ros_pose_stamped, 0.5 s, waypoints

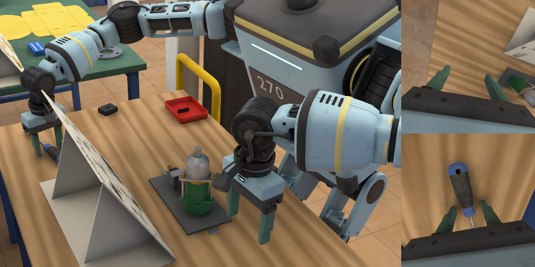R 554 -462 17, -1 1 -100, 99 14 -1, 55. L 435 273 209, 1 0 -100, 0 -100 0, 80. Base. Camera 941 840 849, -49 -70 -51, -83 56 2
right_pose: {position: {x: 0.5544, y: -0.4619, z: 0.0167}, orientation: {x: -0.657, y: -0.754, z: -0.002, w: 0.007}}
right_gripper: {position: 0.0554}
left_pose: {position: {x: 0.4351, y: 0.2728, z: 0.2095}, orientation: {x: 1.000, y: 0.001, z: 0.005, w: 0.001}}
left_gripper: {position: 0.0797}
base: {forward: 0.0000, left: 0.0000, turn_left: 0.000}

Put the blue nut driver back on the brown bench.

right_pose: {position: {x: 0.5436, y: -0.4611, z: 0.0878}, orientation: {x: -0.657, y: -0.754, z: -0.002, w: 0.007}}
right_gripper: {position: 0.0655}
base: {forward: -0.0001, left: 0.0000, turn_left: 0.000}
